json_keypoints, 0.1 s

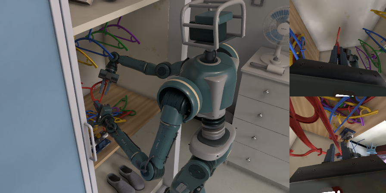R 601 80 202, -9 68 -73, -80 -48 -35, 20. L 548 194 209, 90 -40 16, -27 -21 94, 5. Base. Camera -388 1065 1084, 48 -68 -55, -82 -57 -1
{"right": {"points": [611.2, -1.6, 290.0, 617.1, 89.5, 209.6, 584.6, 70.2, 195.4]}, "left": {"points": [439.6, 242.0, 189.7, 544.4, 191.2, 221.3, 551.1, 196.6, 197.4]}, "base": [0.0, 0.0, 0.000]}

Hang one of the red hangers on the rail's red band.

{"right": {"points": [611.2, -2.4, 291.4, 620.3, 90.7, 212.5, 581.4, 67.6, 195.5]}, "left": {"points": [439.8, 242.0, 189.7, 545.2, 191.7, 219.1, 550.6, 196.0, 200.0]}, "base": [0.0, 0.1, 0.000]}
